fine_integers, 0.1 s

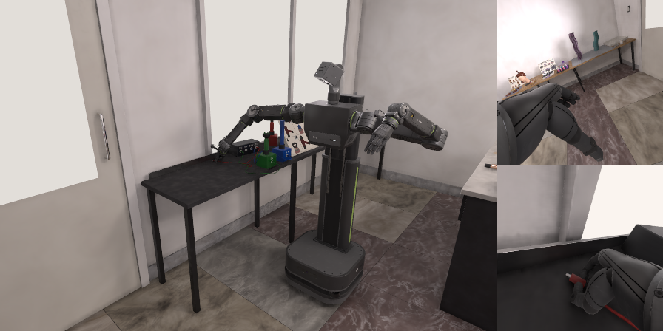R 230 -788 -1, 27 -34 -90, -78 -63 1, 1, tips 15 30 89, 15 50 90, 6 37 58, -8 33 52, -17 33 47. L 379 350 351, 17 -30 -94, -98 -12 -14, 81, tips 13 10 103, 18 -89 104, 3 -90 105, -11 -90 102, -24 -88 86. Base. Camera 1659 811 743, -70 -63 -34, -66 75 -1
22990,-78800,-85,25985,-12445,5933,136,1471,2953,8897,1520,4998,9017,551,3700,5759,-802,3348,5161,-1717,3286,4654,37917,34964,35079,22096,-20075,5093,8060,1266,1034,10330,1774,-8904,10425,333,-8953,10525,-1055,-9012,10210,-2365,-8788,8574,0,0,0

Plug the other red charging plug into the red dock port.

22992,-78828,-140,25986,-12447,5936,0,1671,4353,7997,1820,3498,8017,550,3701,5541,-807,3363,5027,-1725,3285,4513,37917,34925,35090,22099,-20080,5101,8060,1263,1033,10330,1775,-8904,10426,332,-8953,10525,-1056,-9012,10210,-2365,-8788,8574,-6,-2,0
